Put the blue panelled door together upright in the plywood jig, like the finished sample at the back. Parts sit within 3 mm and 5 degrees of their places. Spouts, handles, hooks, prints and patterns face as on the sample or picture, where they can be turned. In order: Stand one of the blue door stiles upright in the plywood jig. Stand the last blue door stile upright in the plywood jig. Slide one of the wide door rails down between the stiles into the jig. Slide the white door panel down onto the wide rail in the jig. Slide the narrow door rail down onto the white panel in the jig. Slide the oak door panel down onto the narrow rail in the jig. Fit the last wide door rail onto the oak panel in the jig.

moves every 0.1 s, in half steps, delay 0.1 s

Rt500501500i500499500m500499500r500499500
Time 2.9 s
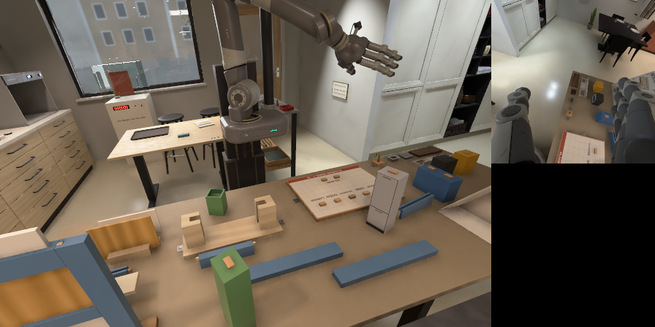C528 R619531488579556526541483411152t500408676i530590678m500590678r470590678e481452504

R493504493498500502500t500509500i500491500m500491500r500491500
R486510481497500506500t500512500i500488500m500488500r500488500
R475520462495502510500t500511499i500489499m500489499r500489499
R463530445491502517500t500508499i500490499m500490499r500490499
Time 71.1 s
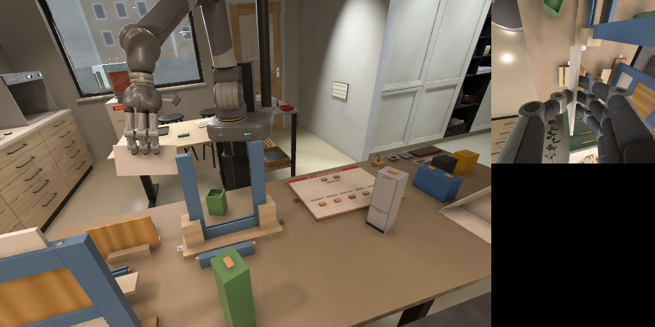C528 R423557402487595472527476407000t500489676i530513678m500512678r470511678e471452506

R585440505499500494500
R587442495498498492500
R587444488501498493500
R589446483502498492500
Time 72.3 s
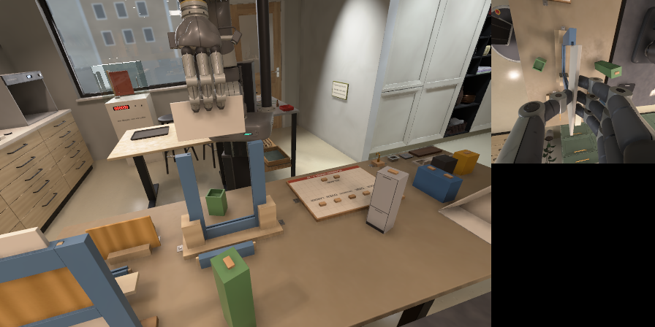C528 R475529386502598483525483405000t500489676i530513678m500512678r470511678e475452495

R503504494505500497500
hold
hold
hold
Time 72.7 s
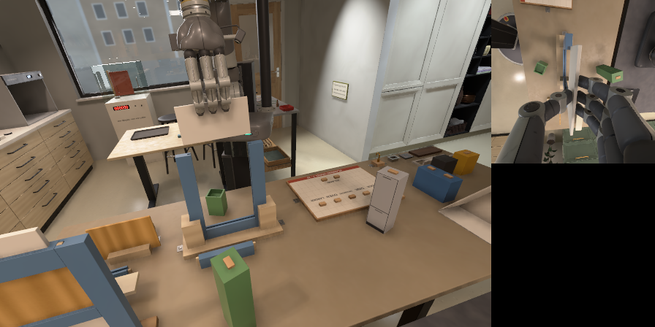C528 R476529385504599487525486404000t500489676i530513678m500512678r470511678e475453492

R500500500
hold
hold
R501508502502498495500
R501516502502498492500
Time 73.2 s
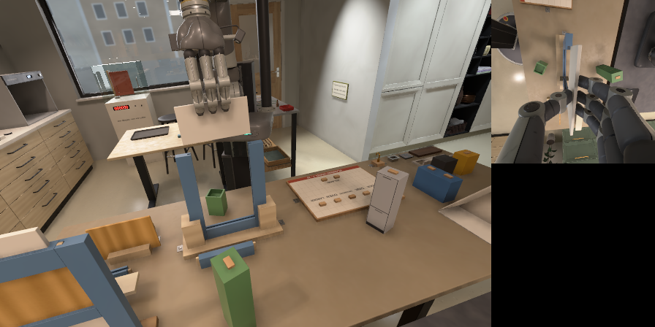C528 R476530385505599487525486404000t500489676i530513678m500512678r470511678e475453492

R501520502502498492500
R502520503502498492500
R501520502502498495500
R500518500
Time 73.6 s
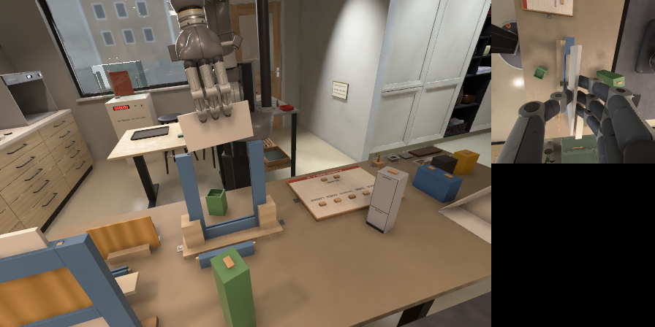C528 R476535385511599489526486404000t500489676i530513678m500512678r470511678e475453491

R497512499
R493506499
R490502499t500519491m500485493
R489502497
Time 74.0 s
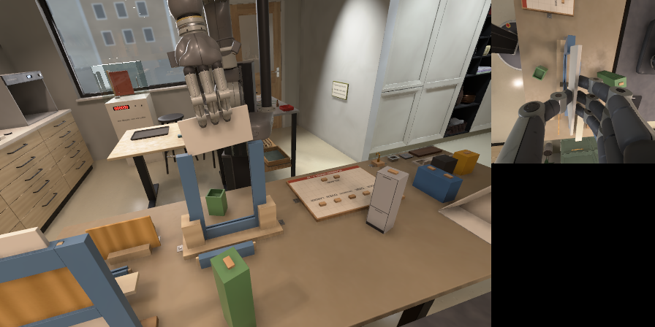C528 R475537385511599489526486404000t500489676i530513678m500512678r470511678e475453490

R494504497499500503500
R500504500498500505500
R506506503499500510500
R509508504497500511500
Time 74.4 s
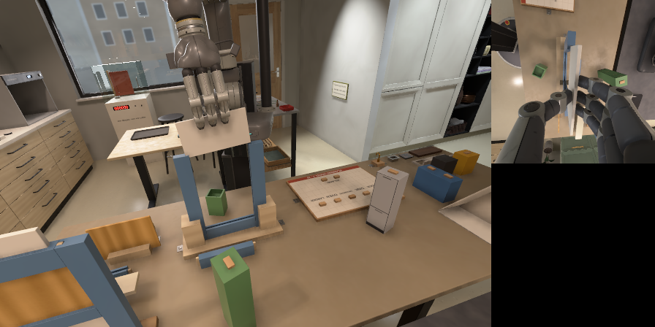C528 R475538385507599488527487405000t500489676i530513678m500512678r470511678e475453490

R510514501498500508500
R505518502498500505500
R503512501
hold
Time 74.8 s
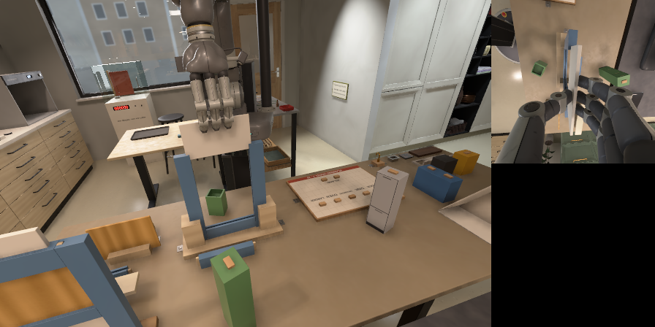C528 R476541385502599487527486405000t500489676i530513678m500512678r470511678e476453491

hold
hold
R500516500
R500532500
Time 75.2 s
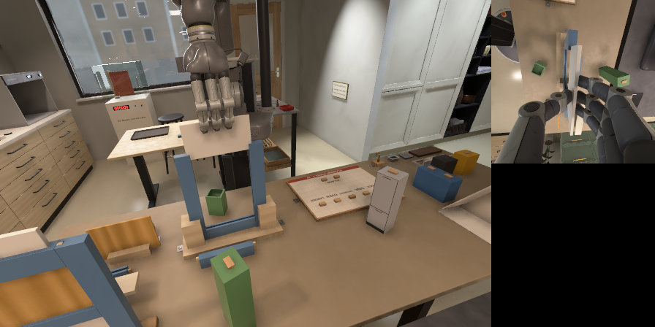C528 R476542385503599487527486405000t500489676i530513678m500512678r470511678e476453491

R500552500
R500566500
R500574500497500499500
R500578500495500498500
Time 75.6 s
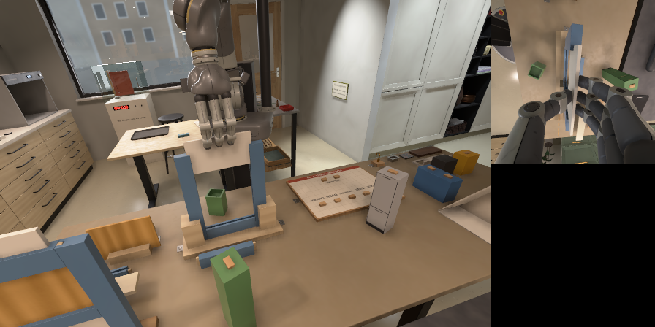C528 R476556385503599486527486405000t500489676i530513678m500512678r470511678e476454487

R499580503489500497500
R497580504482500496500
R498580505481500495500
R499578503484500495500
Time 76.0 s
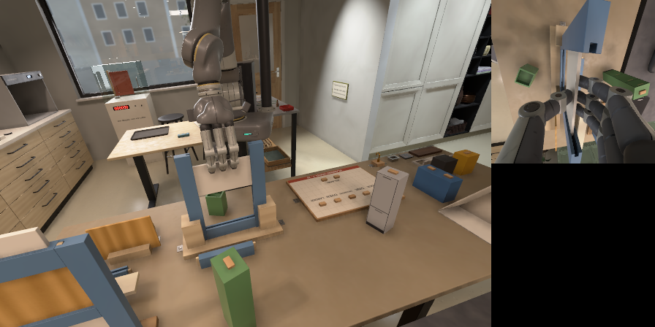C528 R476574385506597476527476407000t500489676i530513678m500512678r470511678e476454485

R498580501489500497500i500489495m500484493r500489496
R498578501
R500574500
R500570500
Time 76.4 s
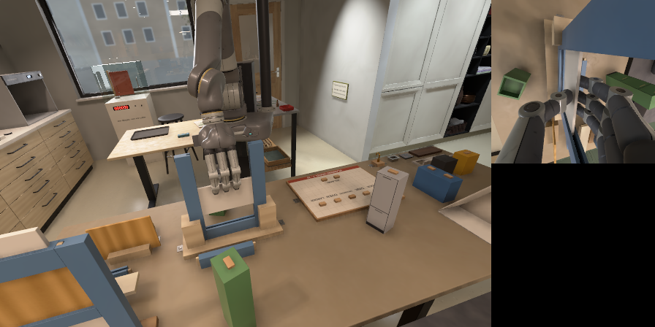C528 R476592385507596472526471408000t500489676i530513678m500512678r470512679e476457475

R500554500
R500538500
R500526500
R500520500
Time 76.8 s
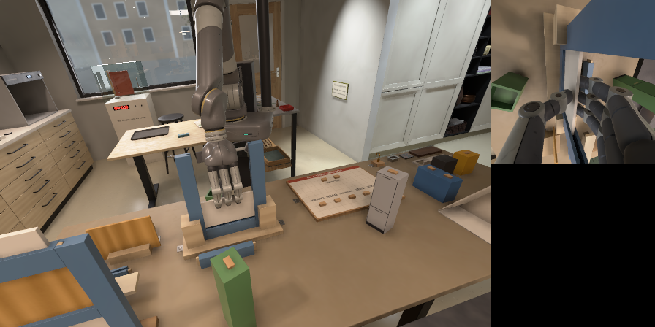C528 R476602385507596472526471408000t500489676i530513678m500512678r470512679e475459468

R500518500
R500516500
R497510499t500518492m500483492r500488495
hold
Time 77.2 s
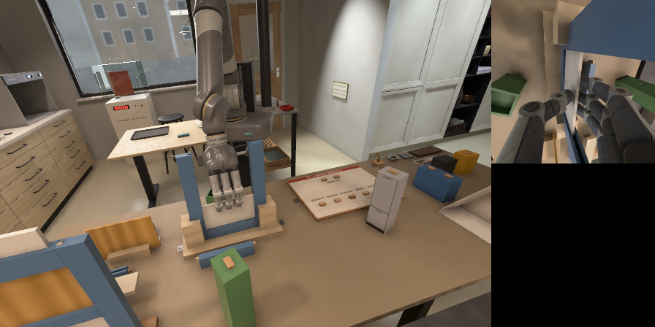C528 R476604386507596471526471408000t500489675i530513678m500512678r470512679e475460466

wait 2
R499504498t500509497i500494498m500491497r500494498
R499500498t500499500i500499500m500499500r500499500
Rt500499500i500501500m500501500r500501500
R497498499t500498500i500503500m500503500r500503500
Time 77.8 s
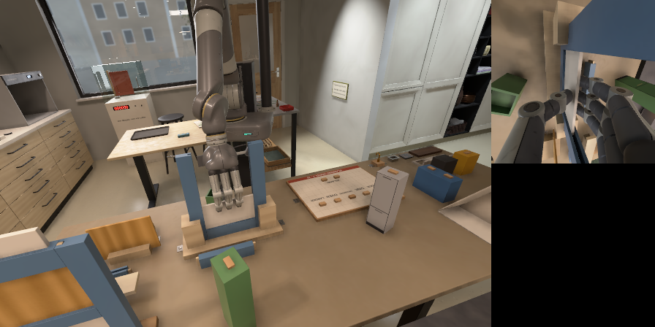C528 R476604385507596472526471408003t500487676i530514678m500513679r470513679e475460466

R498490501t500497499i500504499m500504499r500504499
R499476503t500491499i500508499m500508499r500508499
R498458513t500491500i500507500m500506500
R494448526t500495500i500502501m500502500r500503500
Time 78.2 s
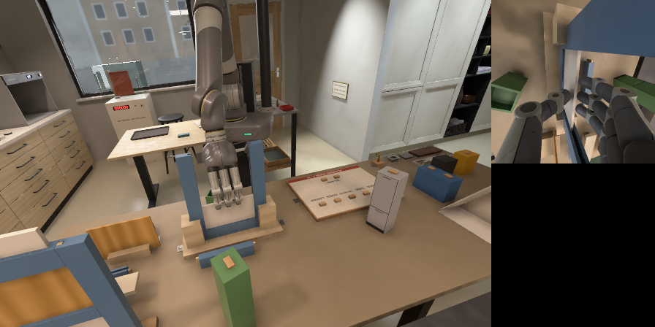C528 R475598386507596471526471408016t500481675i530521677m500520678r470519678e475458471

R487452546t500493500i500504501m500504500r500505500
R480462563t500495500i500502500
R473470563501500502500
R465476552500502504500
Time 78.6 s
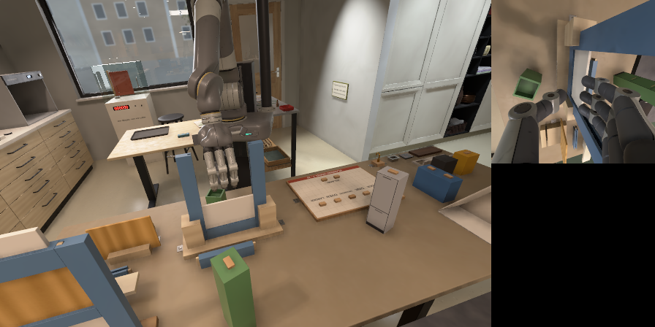C528 R471589399506595471526470408025t500475676i530524678m500523678r470524678e474453488

R448484538501502506500
R428492526502500508500
R411498513503500510500
R401504502504502511500
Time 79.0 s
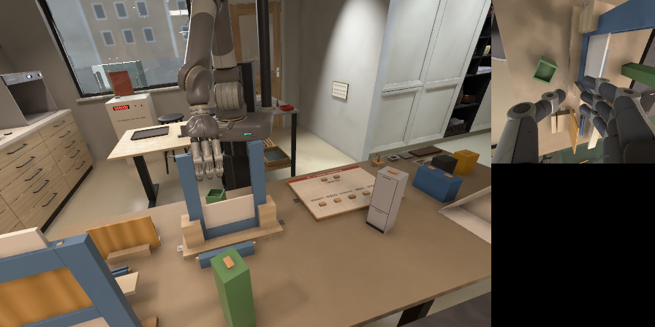C528 R456587405501596471528472408026t500474676i530524678m500524678r470524678e473452494

R399506487503502514500
R398508477502502515500
R399508467501502513500
R403508460500502512500
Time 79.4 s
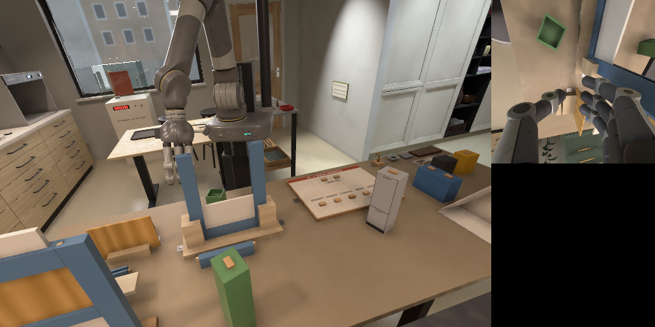C528 R433588400491596473529476407026t500474676i530524678m500524678r470524678e469454485

R406508454500502512500e485518435
R410508449499502510500
R413508443498500508500
R413506438
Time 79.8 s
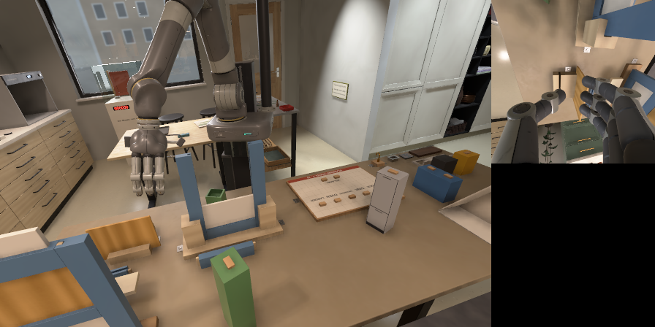C528 R413590389485595473530478407026t500474676i530524678m500524678r470524678e464459470

R419506433
R424506428497500499500
R428508423498500497500
R430510420500498491500
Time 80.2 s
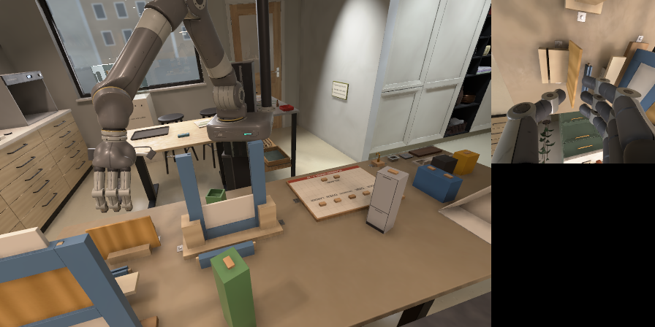C528 R395591374486595473529478407026t500474676i530524678m500524678r470524678e454468456

R436514417499498487500
R440518417501498481500
R452524426502496478500
R464530435503496476500
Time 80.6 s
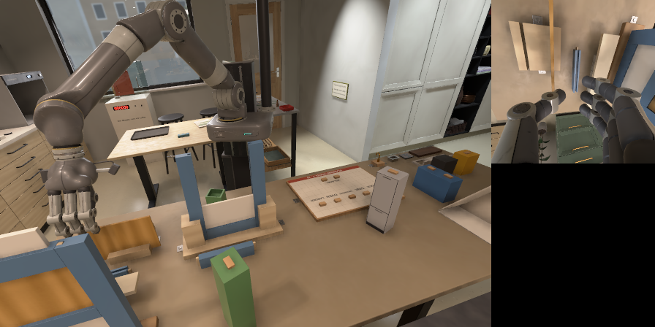C528 R382596356500597475528476407026t500474676i530524678m500524678r470524678e438485442

R472540449503496476500
R479552459504496475500
R486554471505498477500
R494546485504498482500
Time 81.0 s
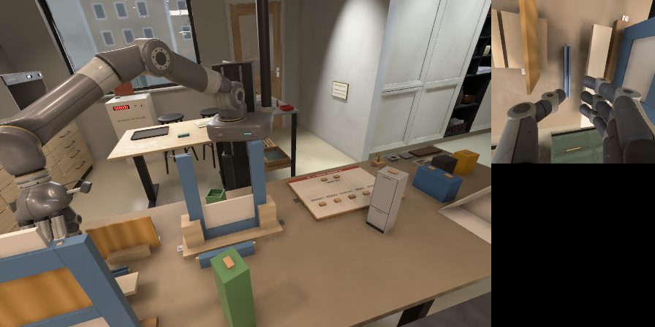C528 R378606347519596480526476407026t500474676i530524678m500524678r470524678e424509433

R497528495500498488500
hold
R500500500
hold
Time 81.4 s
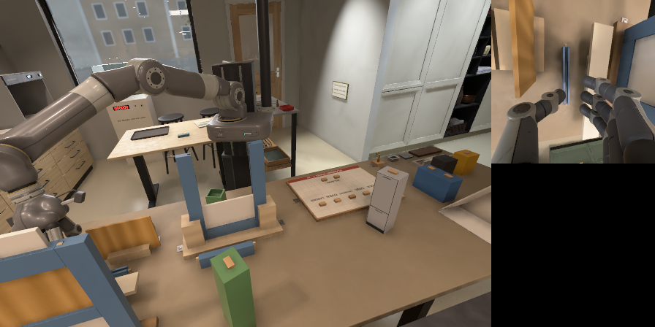C528 R378610346524595481525475407026t500474676i530524678m500524678r470524678e421515433

hold
hold
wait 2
R500516500500502500500
R497532499499502498500
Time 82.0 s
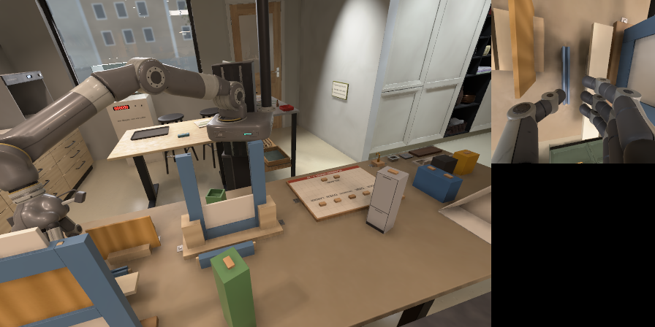C528 R378611346524595480525474407026t500474676i530524678m500524678r470524678e421516432

R497546499499502498500
R496550500499502498500
R498548501499502498500
R500542500
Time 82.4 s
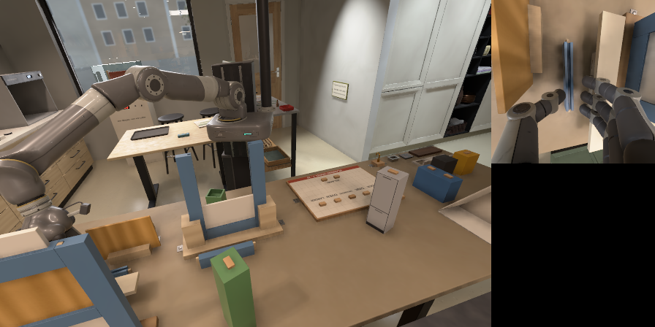C528 R377622346525595480523474406026t500474676i530524678m500524678r470524678e419522432

R500534500
R500526500
R500522500
R500522500t500502500i500498500m500498500r500497500
